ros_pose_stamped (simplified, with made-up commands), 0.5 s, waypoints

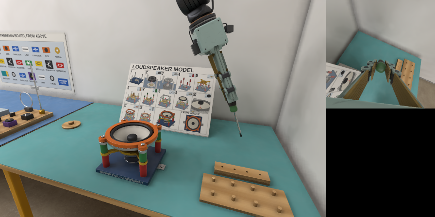R 734 -610 205, -1 -45 -89, -96 -23 13, 31. Camera 95 -565 375, 89 27 -36, 30 -95 2
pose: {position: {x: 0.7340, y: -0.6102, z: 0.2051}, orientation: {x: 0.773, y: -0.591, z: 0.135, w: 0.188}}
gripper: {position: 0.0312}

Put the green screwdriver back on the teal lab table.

pose: {position: {x: 0.7971, y: -0.7035, z: 0.1434}, orientation: {x: 0.697, y: -0.640, z: 0.238, w: 0.220}}
gripper: {position: 0.0262}
